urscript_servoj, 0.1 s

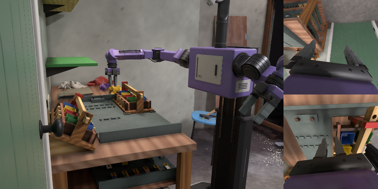R joints 131 86 48 77 -49 -108 -65, 441 -609 145, 0 5 -100, -100 0 0, 26. L joints 145 138 67 134 -52 -120 20, 340 446 210, 52 -24 -82, 42 91 0, 94. Torso joints 731. Base. Camera 1070 982 470, -46 -86 -23, -88 48 1
servoj([2.2777, 1.4961, 0.8311, 1.3453, -0.8596, -1.8882, -1.1403]) # right
rq_move(183) # right
servoj([2.5361, 2.4073, 1.1689, 2.3445, -0.9127, -2.0894, 0.3541]) # left
rq_move(0) # left
set_torso([0.731])
set_base([0.000, 0.000, 0.0000])

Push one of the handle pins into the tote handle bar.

servoj([2.0875, 1.2809, 0.7672, 1.1214, -0.9455, -1.5755, -1.4044]) # right
servoj([2.5358, 2.4059, 1.1686, 2.3442, -0.9123, -2.0894, 0.3550]) # left
set_base([0.000, 0.000, 0.0003])
